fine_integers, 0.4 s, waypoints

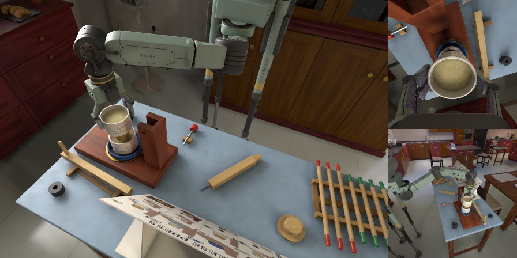R 768 -222 996, 0 0 -100, 92 -38 0, 89. Base. Camera 1139 199 1518, -62 -25 -75, -41 91 3
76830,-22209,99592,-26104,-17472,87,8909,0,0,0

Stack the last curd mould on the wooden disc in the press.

76822,-21978,99458,-26124,-17482,58,8054,0,-3,0
